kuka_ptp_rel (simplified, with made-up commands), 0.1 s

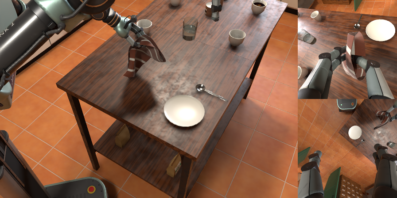R joints 111 -20 5 8 -115 -68, 623 -13 592, 0 0 -100, 0 100 0, 126, tips 0 -75 146, 12 74 147, -12 74 147. L joints -9 38 118 33 -58 78, 528 332 212, 69 -13 -71, -41 -88 -23, 1, tips 0 12 146, 12 -6 148, -12 -6 148. Torso joints 941. Camera 357 -608 951, 13 64 -76, 98 -21 -1

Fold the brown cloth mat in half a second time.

R: PTP_REL {A1 -0.35, A2 -0.01, A3 0.62, A4 -0.10, A5 -0.30, A6 0.04}
L: PTP_REL {A1 0.93, A2 -1.23, A3 0.91, A4 -2.05, A5 -2.16, A6 3.29}
L: GRIP(0.0)
